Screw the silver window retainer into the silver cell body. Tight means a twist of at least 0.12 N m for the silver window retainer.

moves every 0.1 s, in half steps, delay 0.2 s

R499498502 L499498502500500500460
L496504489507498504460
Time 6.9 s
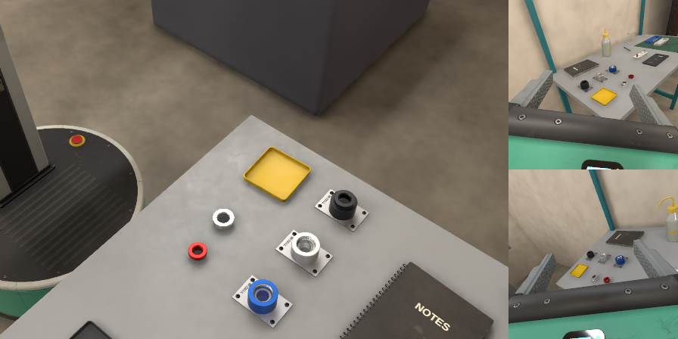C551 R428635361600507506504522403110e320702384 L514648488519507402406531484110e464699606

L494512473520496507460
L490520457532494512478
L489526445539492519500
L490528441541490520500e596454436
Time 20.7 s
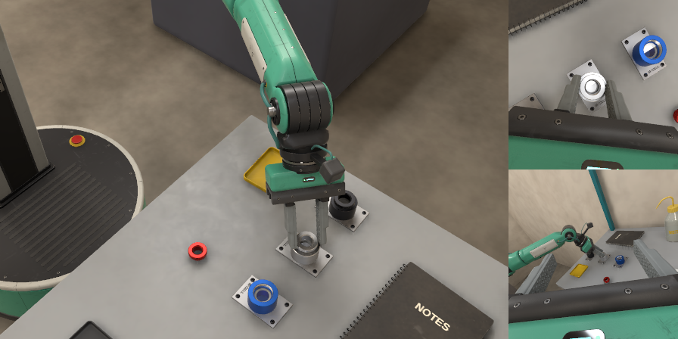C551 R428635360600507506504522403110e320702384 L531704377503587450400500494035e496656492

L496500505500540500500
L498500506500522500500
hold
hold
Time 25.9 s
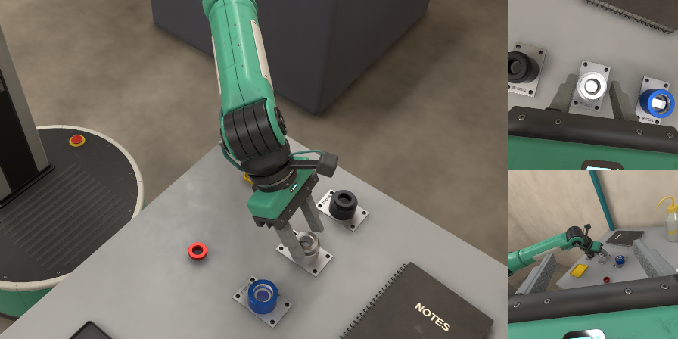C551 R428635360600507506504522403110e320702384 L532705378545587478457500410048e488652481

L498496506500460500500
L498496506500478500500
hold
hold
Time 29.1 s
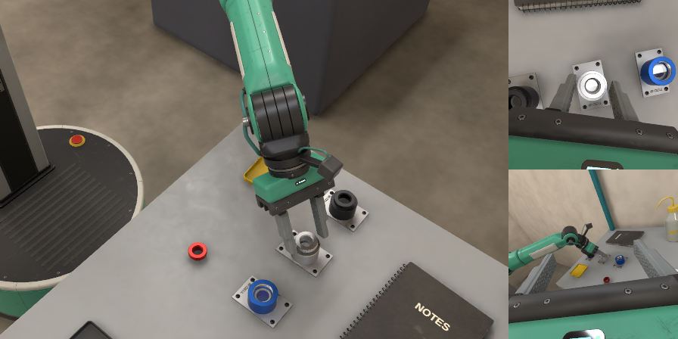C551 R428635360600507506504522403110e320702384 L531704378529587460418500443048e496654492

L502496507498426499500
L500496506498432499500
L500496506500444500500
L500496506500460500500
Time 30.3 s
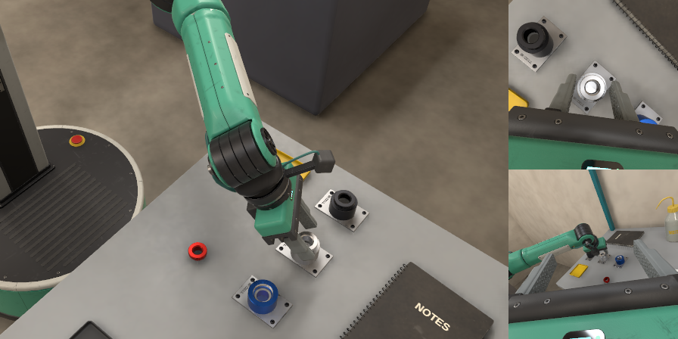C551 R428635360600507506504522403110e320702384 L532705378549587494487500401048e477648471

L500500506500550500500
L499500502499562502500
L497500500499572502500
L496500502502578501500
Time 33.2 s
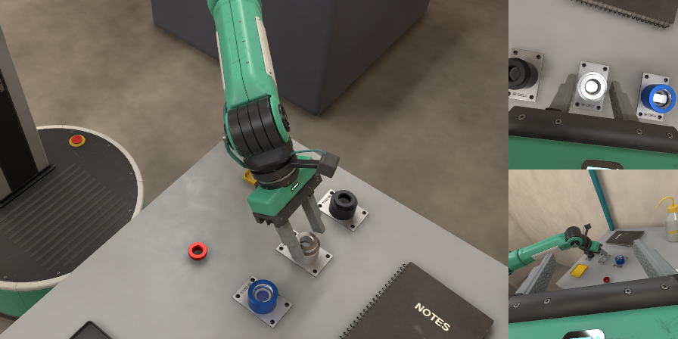C551 R428635360600507506504522403110e320702384 L532704378544587475451500413048e488651481

L500496506498460499500
L499496507501478498500
hold
L498498506500500500500
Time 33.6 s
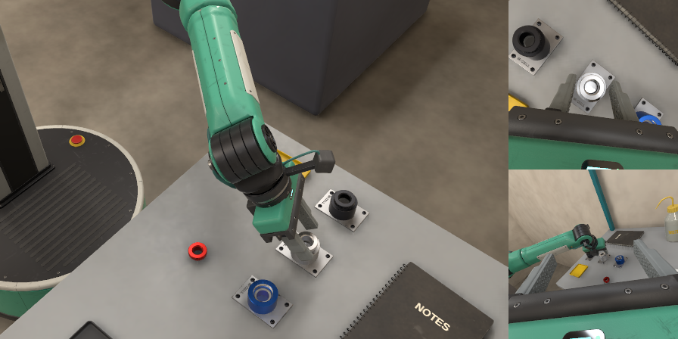C551 R428635360600507506504522403110e320702384 L532704378550587493486500401048e478648471

hold
L499500504500502500482
L497500503500516500500
L497498503500532500500
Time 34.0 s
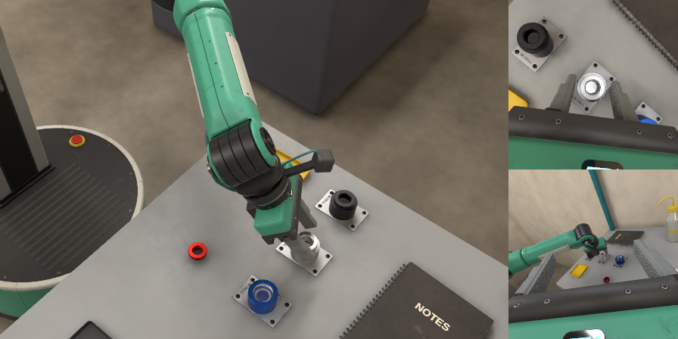C551 R428635360600507506504522403110e320702384 L532704378550586493487500401048e478648471

L497498503499548502500
L496500502500562503494
L496500502502572501500e543522554
L495500503502578501500
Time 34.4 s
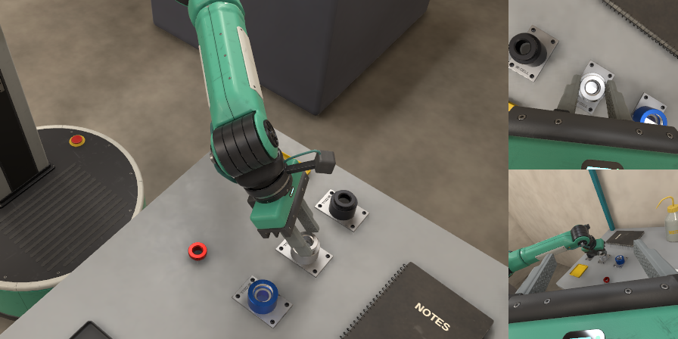C551 R428635360600507506504522403110e320702384 L532704378546586479459500409035e489651482

L495500503502580501500
L495500503502578501500
L493500505503580500500
L493500505501580498500
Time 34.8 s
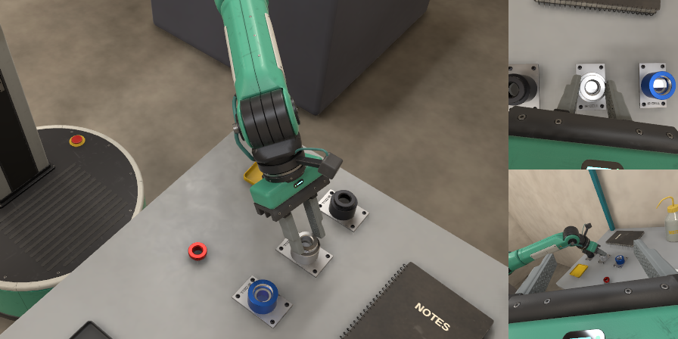C551 R428635360600507506504522403110e320702384 L532704377530586460420500440035e496654491

L493500505500576500500
L495498506502568501500
L496498505503556500500
L498498506501540498500
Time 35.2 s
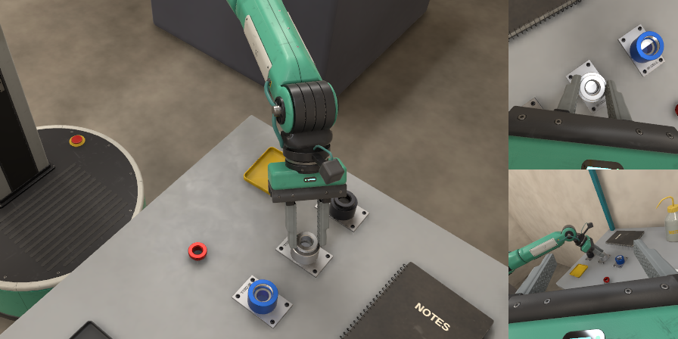C551 R428635360600507506504522403110e320702384 L531704377499586450400500501035e495654490

L498498506500522500500
hold
hold
hold
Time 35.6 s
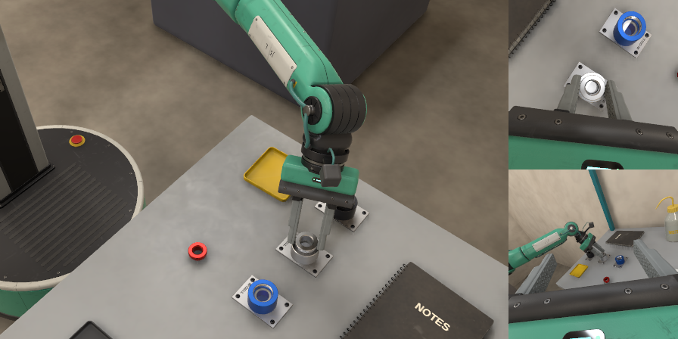C551 R428635360600507506504522403110e320702384 L530704377487587452403500526035e491651485

L500498506500484500513
L500498506500466500500
L502498504498450499500
L500498503498438499500
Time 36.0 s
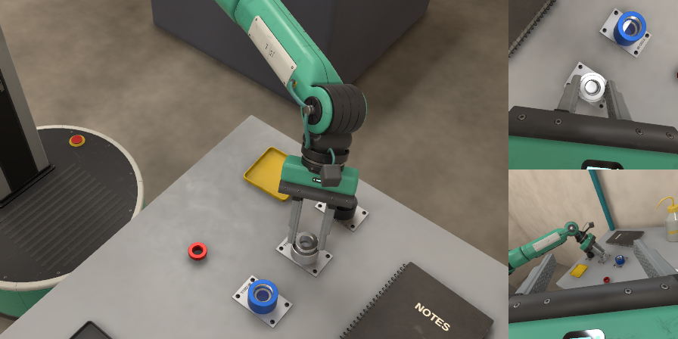C551 R428635360600507506504522403110e320702384 L531704377491587451402500518048e494653489

L500498503500430500500
L500498503500424500500e497498495
L502498504498420499500
L502498504498420499500
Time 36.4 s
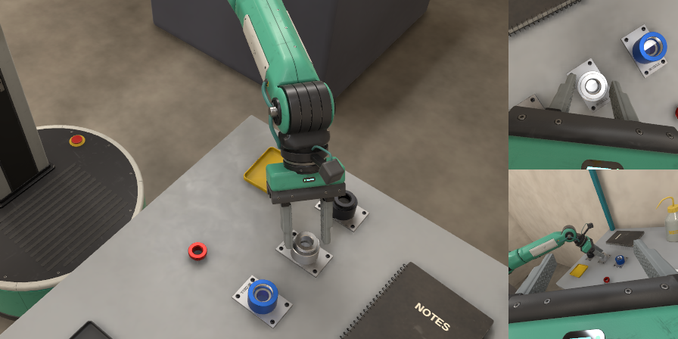C551 R428635360600507506504522403110e320702384 L531704377515587453405500470048e497654493

L503496505498422499500
L502496507498422499500
L500496506498424499500
L500496506500432500500
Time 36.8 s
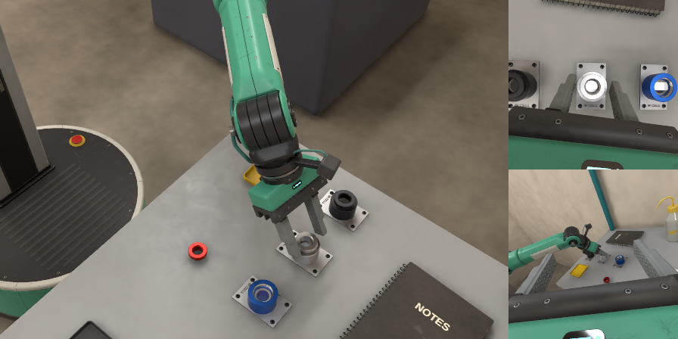C551 R428635360600507506504522403110e320702384 L532705378540586469439500421048e491651485

L500496506500446500500
L498496506500460500500
L499496507500478500500
L498496506500492500500
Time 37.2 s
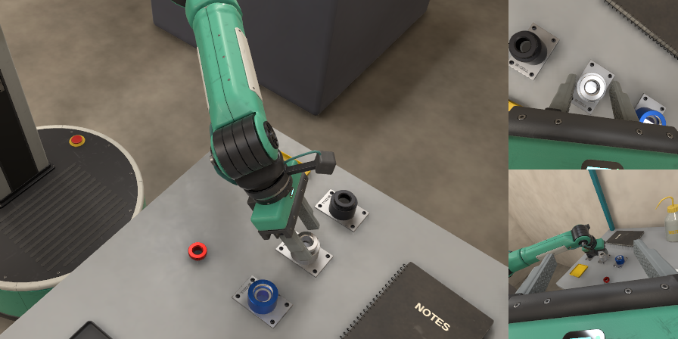C551 R428635360600507506504522403110e320702384 L532705378549587488477500403048e482649475

hold
hold
L499498504500516500482
L497500503500534500500
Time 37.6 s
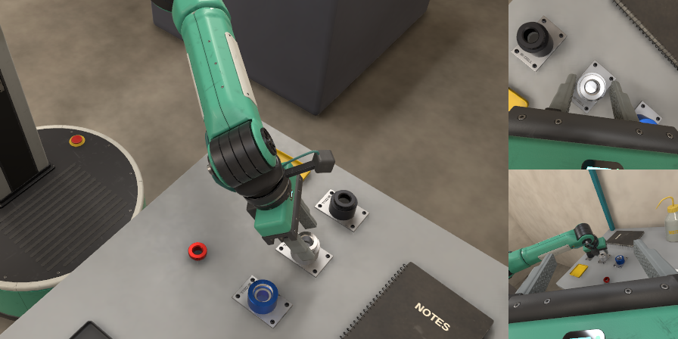C551 R428635360600507506504522403110e320702384 L532704378549587494487500401048e477648471

L500500506500550500500
L499500502500562500500
L497502500502572501500
L496502502502578501500
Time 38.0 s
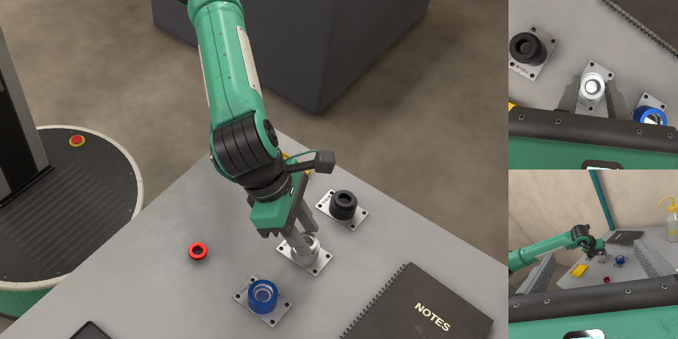C551 R428635360600507506504522403110e320702384 L532704378546586480459500409035e489650482

L496502502502580501500
L496502502502580501500
L496502502502580501500
L496502502500578500500
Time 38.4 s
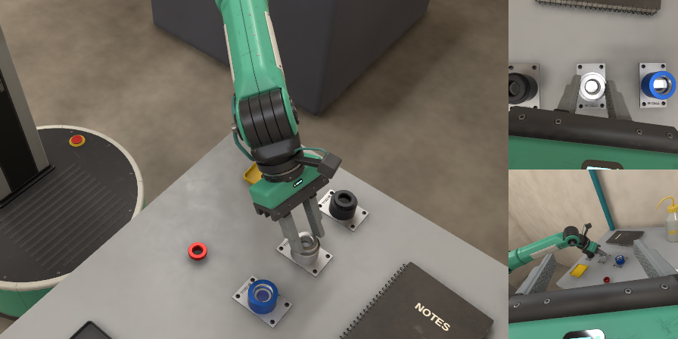C551 R428635360600507506504522403110e320702384 L531704377527587458415500447035e497653493

L495500503500574500500
L496500502500568500500
L497500503500556500500
L497500503500540500500
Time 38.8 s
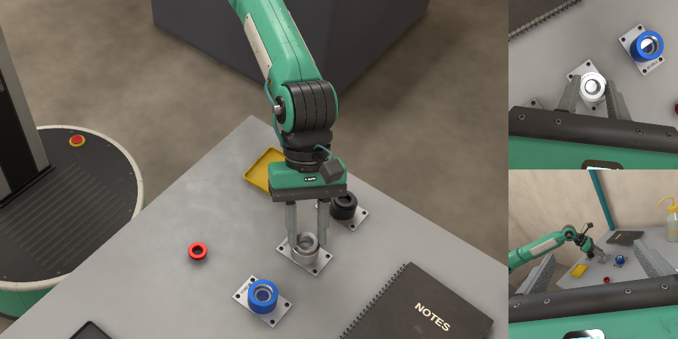C551 R428635360600507506504522403110e320702384 L531704377503587450400500495035e497654492

L497500503501520498500
hold
hold
L500498503498486499513
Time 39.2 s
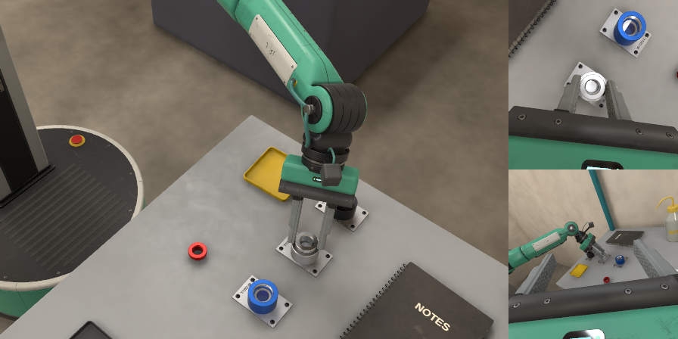C551 R428635360600507506504522403110e320702384 L530704377487587452403500526035e492651485

L500498503498468499500
L500498503498450499500
L499498504497438500500e519514530
L500498506497428500500
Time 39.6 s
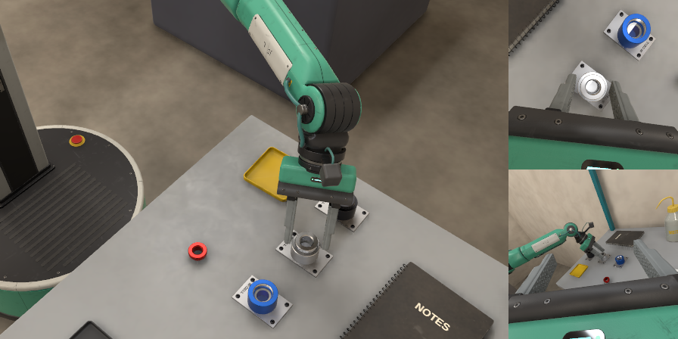C551 R428635360600507506504522403110e320702384 L531704377493587451401500514048e494652489

L502498504500424500500
L502498504500420500500
L502498504498420499500
L503496505498420499500
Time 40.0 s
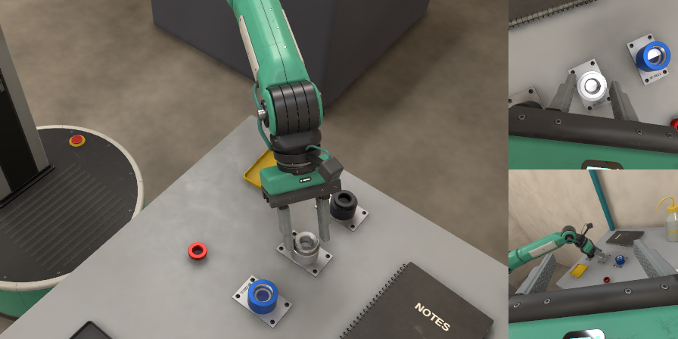C551 R428635360600507506504522403110e320702384 L531704377522587456410500456048e497653492

L503496505500422500500
L500496506500426500500
L500496506498432499500
L500496506498444499500
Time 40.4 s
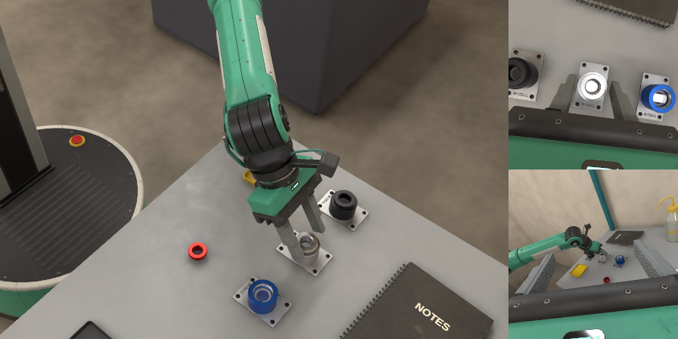C551 R428635360600507506504522403110e320702384 L532704378542587473445500417048e491650485

L499496507500460500500
L499498507500478500500
hold
hold
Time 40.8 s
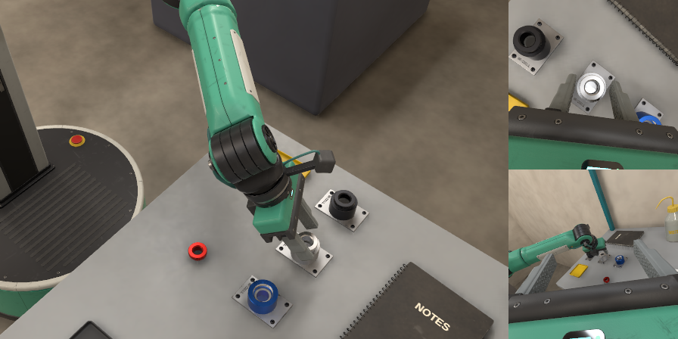C551 R428635360600507506504522403110e320702384 L532704378549587493486500401048e478648471

hold
L497498503500516500481
L496498502500534500500
L499498504500548500500
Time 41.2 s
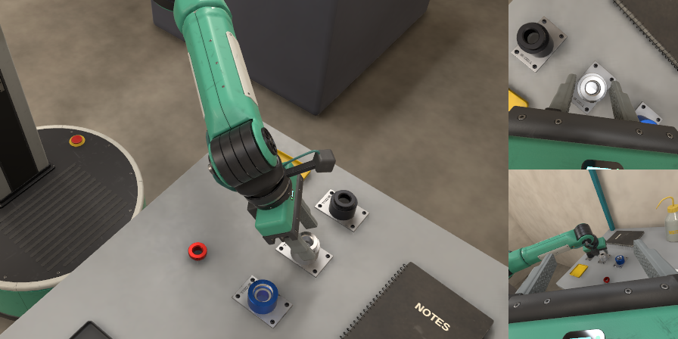C551 R428635360600507506504522403110e320702384 L532705378549587493485500401048e480648473

L497500503502562501500
L496500502502572501500
L496500502502578501500
L496500502502580501500
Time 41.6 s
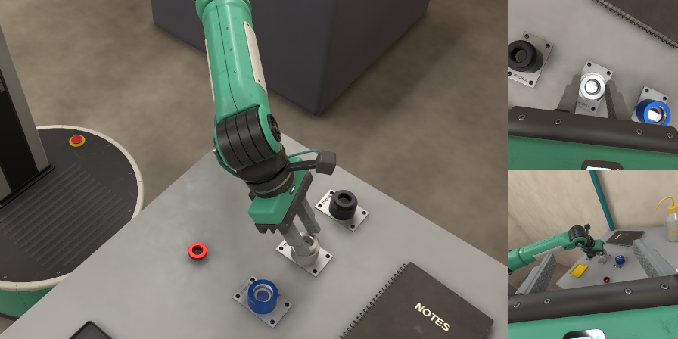C551 R428635360600507506504522403110e320702384 L532704378543587474447500415035e492650486

L495500503502580501500
L495500503500580500500
L495500503500578500500
L495498503502574501500
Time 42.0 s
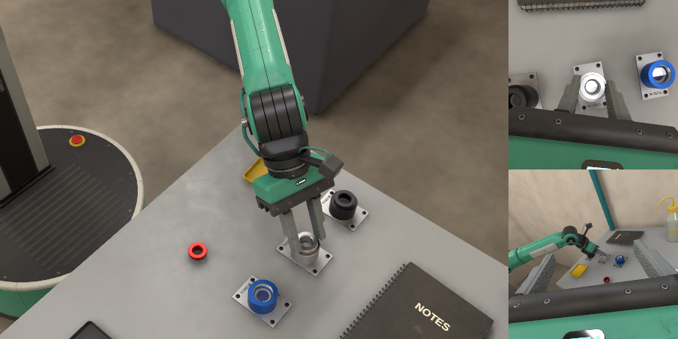C551 R428635360600507506504522403110e320702384 L531704377524587456412500453035e497652493

L495498503502568501500
L496498505500554500500
L497496503500540500500
L497496503500522500500
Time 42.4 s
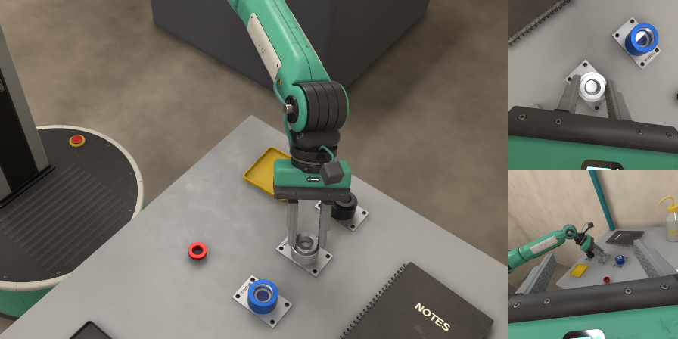C551 R428635360600507506504522403110e320702384 L531704377494587451401500512035e494652489

hold
L499496504
hold
L499496504498498499513
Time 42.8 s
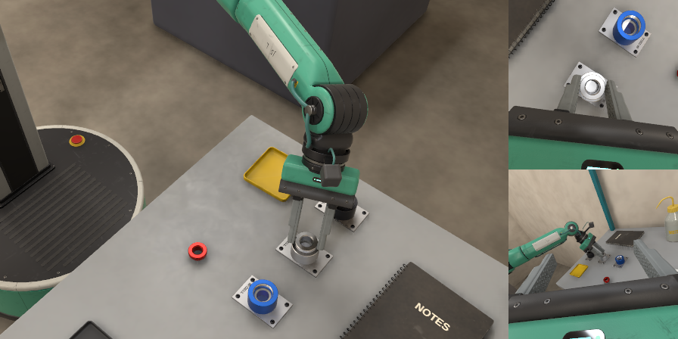C551 R428635360600507506504522403110e320702384 L530704377487587452403500526035e492651485

L499498504498484499500
L500500506500468500500
L500500506500452500500
L502498504498438499500e517512526
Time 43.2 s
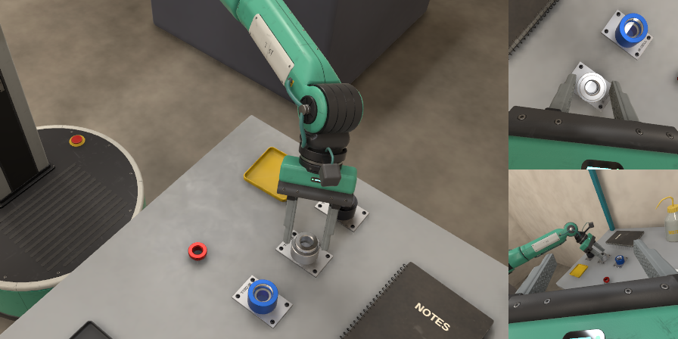C551 R428635360600507506504522403110e320702384 L530704377493587451401500514048e494652489

L502498504498428499500
L500498503497424500500
L502498504500420500500
L503498505500420500500
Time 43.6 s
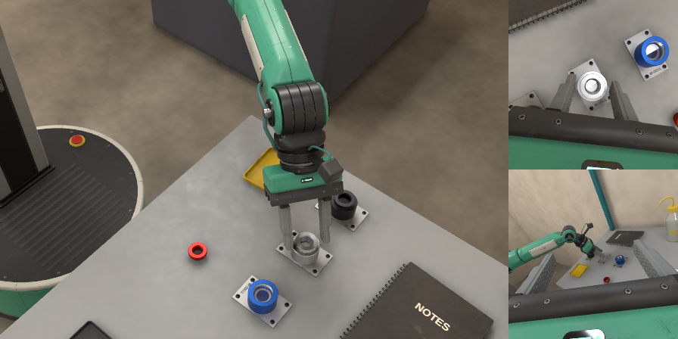C551 R428635360600507506504522403110e320702384 L531704377519587454407500463048e498653494

L502496504498420499500
L500496506498422499500
L500496506498424499500
L502496507498432499500
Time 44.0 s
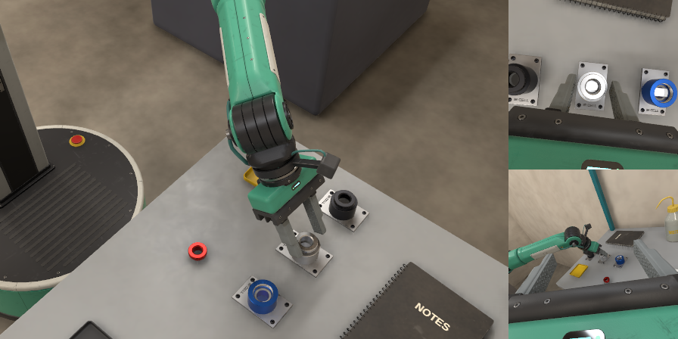C551 R428635360600507506504522403110e320702384 L532705378542587472445500417048e492650485

L500496506500446500500
L499496504500460500500
L498496506500478500500
hold
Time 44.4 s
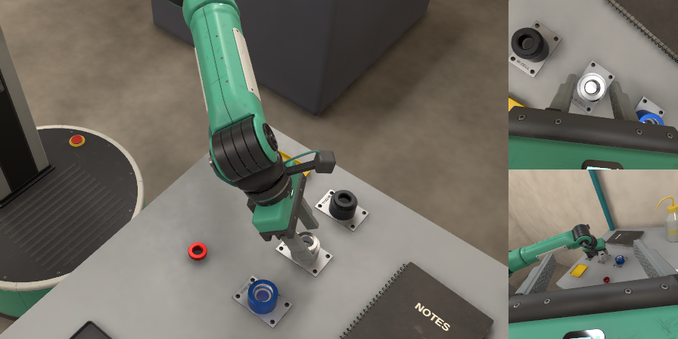C551 R428635360600507506504522403110e320702384 L532705378549587492484500401048e479648472

hold
hold
L497498503500516500482
L497498503500534500500
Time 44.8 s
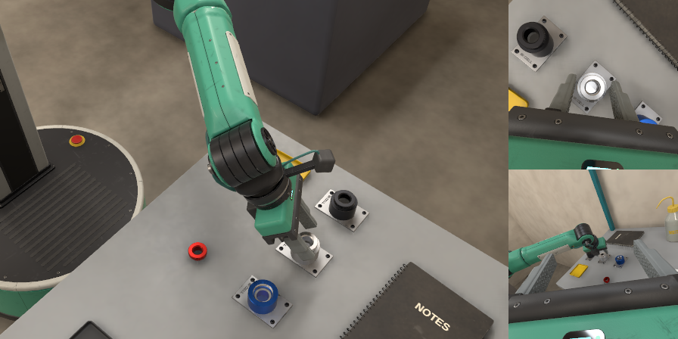C551 R428635360600507506504522403110e320702384 L532705378549587493487500401048e478647471

L500500503500548500500
L499500502500562500500
L499500502500574500500
L496502502502578501500
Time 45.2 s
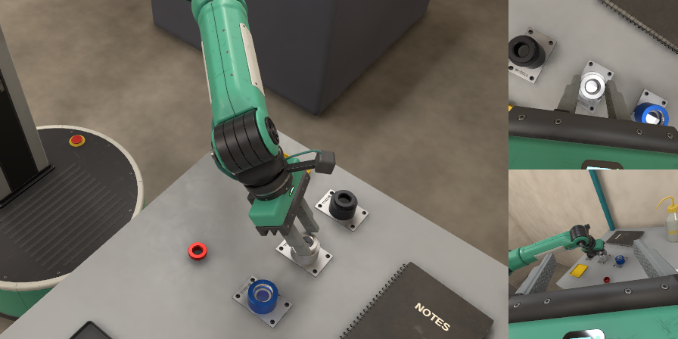C551 R428635360600507506504522403110e320702384 L532704378546587480460500408035e486649479

L496502502502580501500
L496502502502580501500
L496502502502580501500
L495500503500578500500
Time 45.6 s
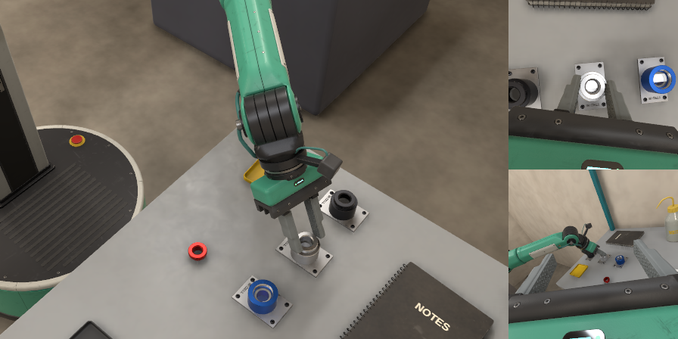C551 R428635360600507506504522403110e320702384 L531704377523587456412500453035e497652493

L495500503500574500500
L495500503500568500500
L496500502500554500500
L497498503500538500500
